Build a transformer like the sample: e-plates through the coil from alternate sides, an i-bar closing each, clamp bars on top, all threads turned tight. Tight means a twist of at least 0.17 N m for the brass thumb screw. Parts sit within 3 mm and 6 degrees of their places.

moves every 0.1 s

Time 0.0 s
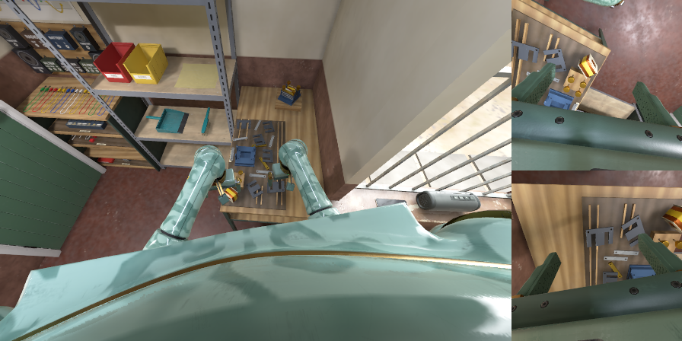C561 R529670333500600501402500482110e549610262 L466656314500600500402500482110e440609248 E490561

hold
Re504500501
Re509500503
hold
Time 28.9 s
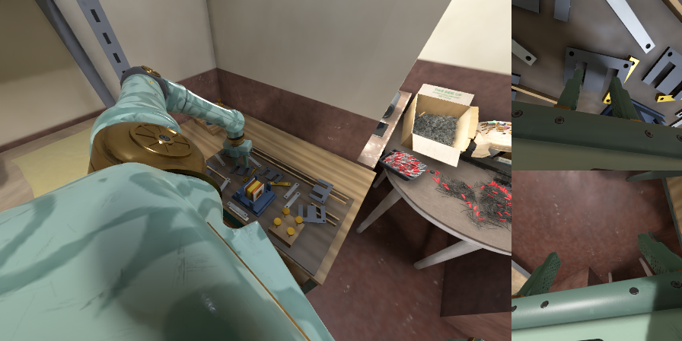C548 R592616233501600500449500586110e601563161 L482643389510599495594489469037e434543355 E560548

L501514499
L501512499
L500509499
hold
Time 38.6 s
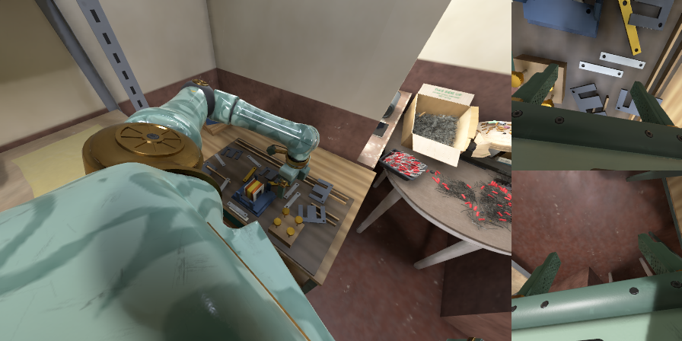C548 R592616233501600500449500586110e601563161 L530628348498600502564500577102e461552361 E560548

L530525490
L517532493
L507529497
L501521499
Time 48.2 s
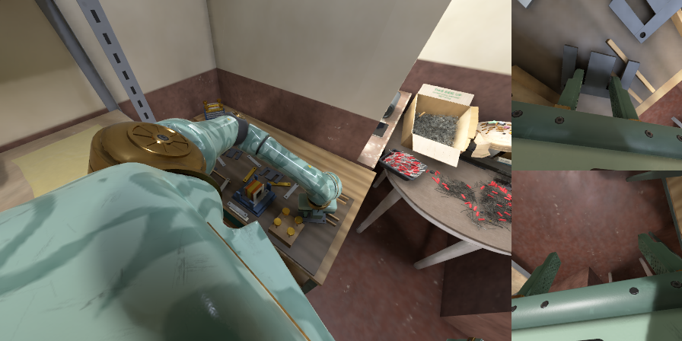C548 R592616233501600500449500586110e601563161 L550647332513598516599489488037e482570354 E560548

L500501500500500500463
hold
hold
hold
hold
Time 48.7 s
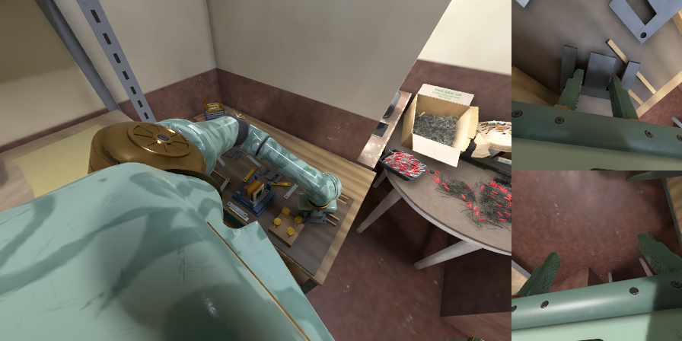C548 R592616233501600500449500586110e601563161 L550647332513598516599489488037e482570354 E560548

hold
hold
hold
L500498500
L500494500
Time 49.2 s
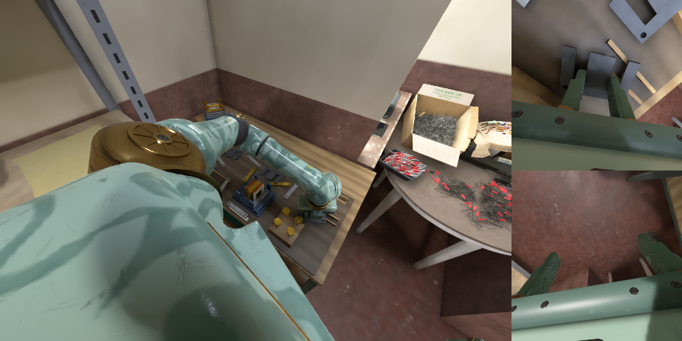C548 R592616233501600500449500586110e601563161 L550647332513598516599489488031e482570354 E560548

L500487500
L500476500
L499466500
L493460502499495501500
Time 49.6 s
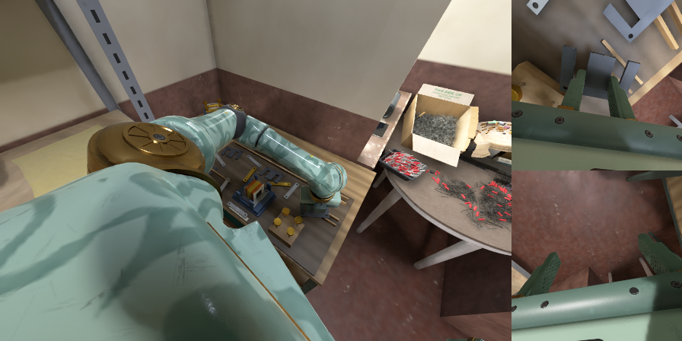C548 R592616233501600500449500586110e601563161 L549635332513598516599489489031e481566356 E560548

L485458504498489502500
L472459507496479502500
L460464509494469503500
L451479510493463503500
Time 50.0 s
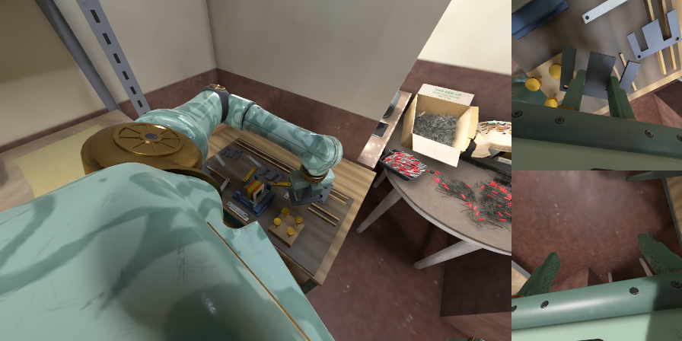C548 R592616233501600500449500586110e601563161 L535619335505599512596492526031e472555360 E560548

L448498511492461503500
L451519510492462502500
L456533508493466500500
L468539506495475499500
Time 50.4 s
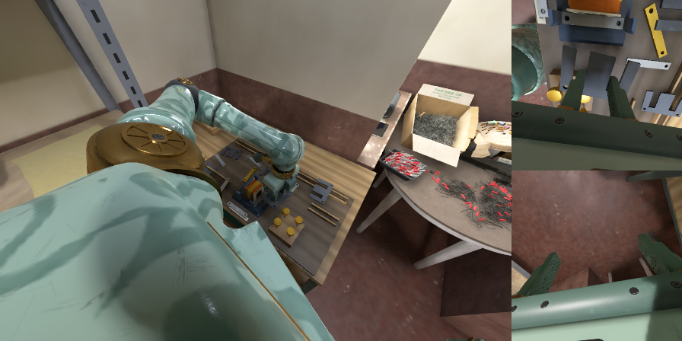C548 R593616233501600500449500586110e601563161 L515629339499600502569499572031e452551360 E560548

L480537504497485499500
L491528502499493500500
L497518500
L499508499500500500500
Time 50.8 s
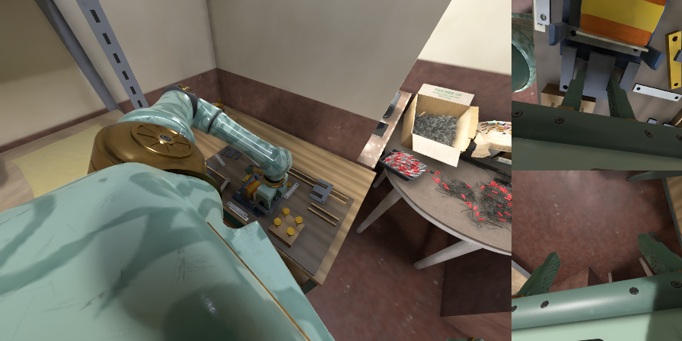C548 R592616233501600500449500586110e601563161 L512641340499600500562500579031e450554358 E560548

hold
hold
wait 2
L499499501
L498499502
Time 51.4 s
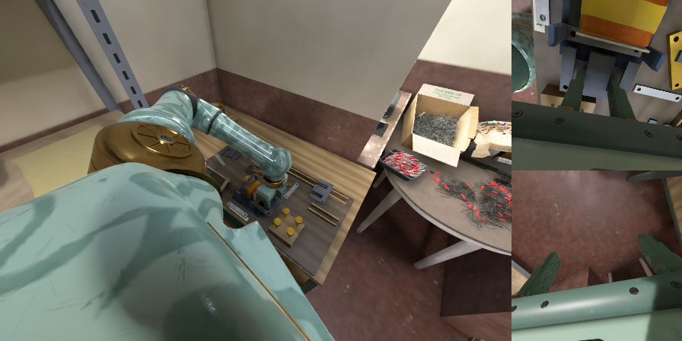C548 R592616233501600500449500586110e601563161 L512641340500600500562500579031e450554358 E560548

L497499503
L496499503
L495500503
L495500503
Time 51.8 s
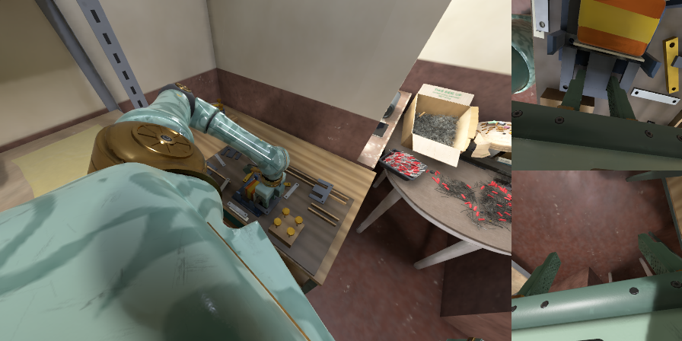C548 R592616233501600500449500586110e601563161 L510641341500600500562500579031e448553358 E560548

L496500503
L496500503
L495501503
L495501503
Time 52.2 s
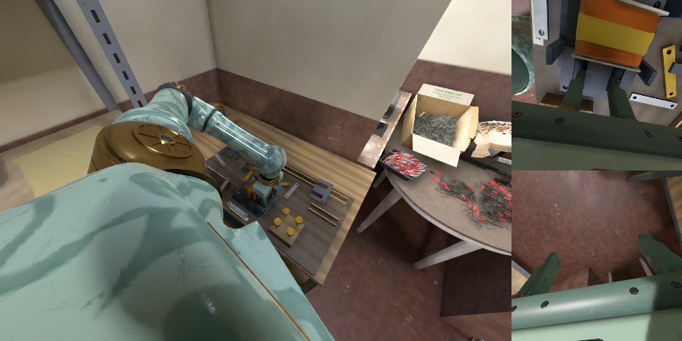C548 R592616233501600500449500586110e601563161 L508642343500600500562500579031e447552358 E560548

L496500503
L496499503
L495499503
L495499503
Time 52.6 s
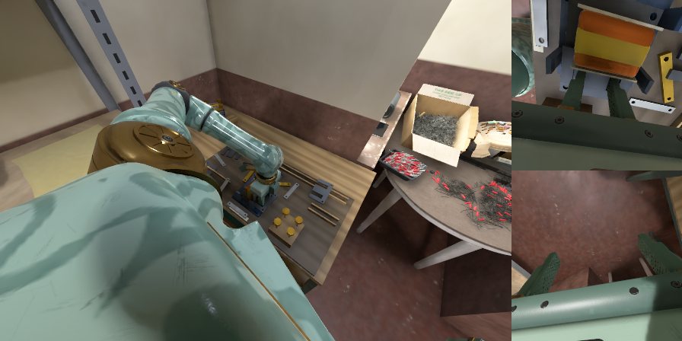C548 R592616233501600500449500586110e601563161 L506642344500600500562500579031e445552358 E560548

L495499503
L496499503
L496499503
L495498503
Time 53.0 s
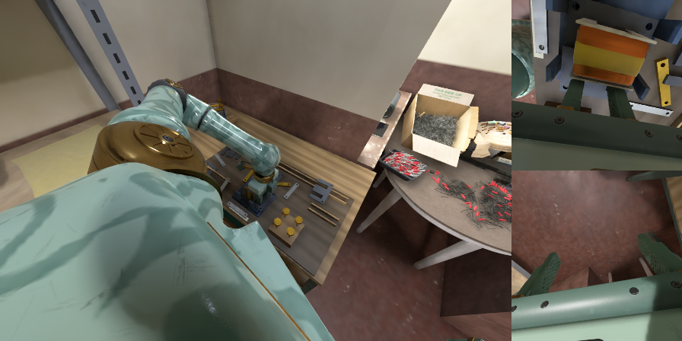C548 R592616233501600500449500586110e601563161 L504642346500600500562500579031e443550357 E560548

L495498503
L496499502
hold
hold
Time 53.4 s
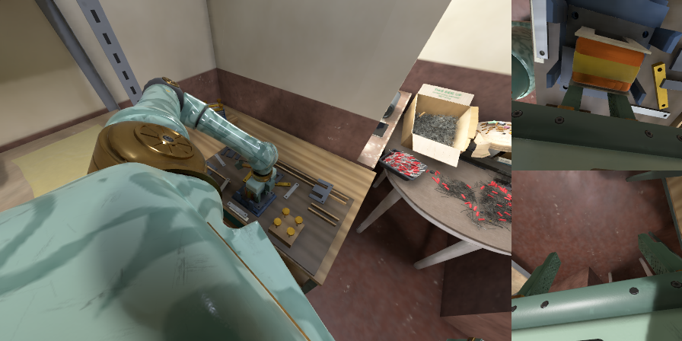C548 R592616233501600500449500586110e601563161 L503642347500600500562500579031e442550357 E560548

hold
L500500499499500500510
L500500499499500500506
L500499500
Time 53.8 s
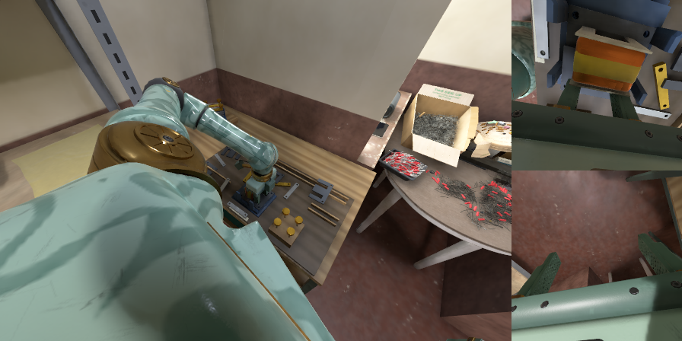C548 R593616233501600500449500586110e601563161 L503642347500600499562501579037e442550357 E560548

L500494500
L500490499
L503493497501500500500
L508497494501500501500
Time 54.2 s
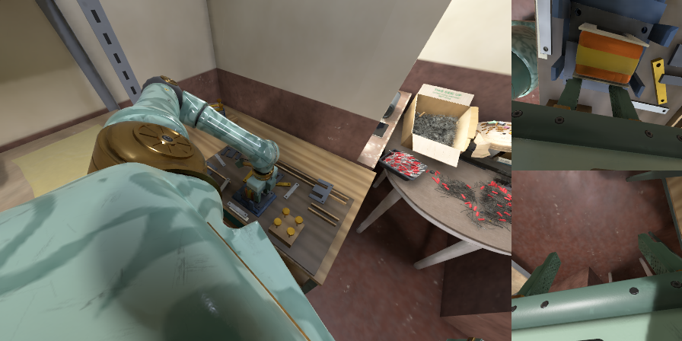C548 R593616233501600500449500586110e601563161 L504639346500600500562500579037e442549357 E560548

L514499489501500501500
L518500486501500502500
L516500487501500502500e520509504
L511501491501500501500e515504503
